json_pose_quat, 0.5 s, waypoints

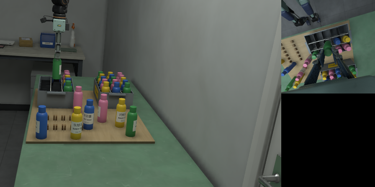R 426 268 264, 0 -1 -100, -2 100 -1, 28. Base. Camera 425 -1547 609, 24 93 -28, 97 -22 11
{"arm": {"position": [0.426, 0.268, 0.264], "rotation": [0.002, 0.009, -1.000, 0.004], "gripper": 0.028}, "base": [0.000, 0.000, 0.000]}

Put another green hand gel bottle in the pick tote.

{"arm": {"position": [0.425, 0.269, 0.217], "rotation": [0.002, 0.009, -1.000, -0.002], "gripper": 0.000}}
